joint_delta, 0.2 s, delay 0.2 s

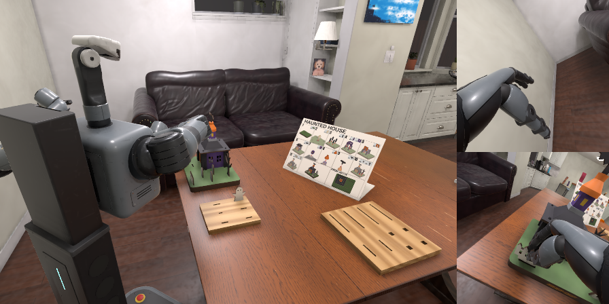R joints 91 4 -97 69 53 -87 141, 618 152 84, 26 10 -96, 71 -70 11, 0, tips 17 39 123, 24 55 125, 6 54 124, -14 43 56. L joints -37 56 54 117 26 -80 54, 296 741 273, 11 32 -94, -31 -89 -34, 96, tips 17 13 122, 29 -106 123, 6 -107 125, -18 -107 121. Torso joints 587. Base. Camera -396 -650 673, 81 42 -42, 46 -89 1

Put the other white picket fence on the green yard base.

R493517497527488504513500t506534482i498480491m500485491r500500500 L500500500499500500500500 B500500500
